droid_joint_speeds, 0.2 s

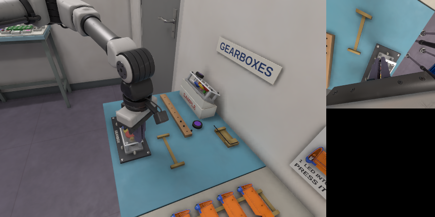R joints -10 94 101 121 92 79 -16, 510 -314 67, 0 0 -100, -100 8 0, 5. Torso joints 643. Base. Camera 241 -512 444, 70 33 -63, 47 -88 5

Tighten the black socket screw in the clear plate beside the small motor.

[0.01, -0.01, -0.02, -0.01, 0.00, 0.04, 2.09, 1.00, -0.006, 0.000, 0.000, 0.00]
